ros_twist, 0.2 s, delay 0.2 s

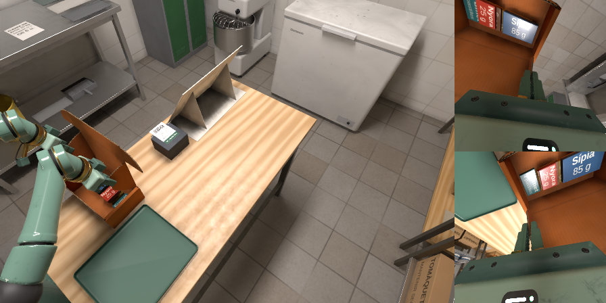R 669 -166 198, 34 2 -94, -4 100 1, 6. L 630 49 206, 34 9 -94, -29 96 -1, 3. Base. Camera 657 -716 911, 42 41 -81, 71 -71 0

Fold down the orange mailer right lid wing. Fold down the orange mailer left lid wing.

right_twist: {linear: {x: 0.000, y: 0.000, z: 0.000}, angular: {x: 0.00, y: 0.00, z: 0.00}}
right_gripper: {position: 0.003}
left_twist: {linear: {x: 0.000, y: 0.000, z: 0.000}, angular: {x: 0.00, y: 0.00, z: 0.00}}
left_gripper: {position: 0.000}
cmd_vel: {linear: {x: 0.000, y: 0.000}, angular: {z: 0.00}}
